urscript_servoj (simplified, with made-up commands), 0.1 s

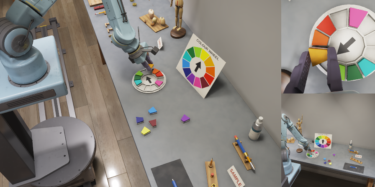R joints -29 62 -39 125 -21 -33 -98, 542 -58 703, 44 -24 -87, -49 -87 -1, 29. Torso joints 467. Camera 271 -939 1576, 16 64 -75, 95 -32 -7
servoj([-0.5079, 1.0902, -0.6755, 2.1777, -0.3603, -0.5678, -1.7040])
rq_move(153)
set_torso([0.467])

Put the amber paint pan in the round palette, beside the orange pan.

servoj([-0.5010, 1.1131, -0.6675, 2.1768, -0.3387, -0.6240, -1.7428])
rq_move(170)
set_torso([0.468])
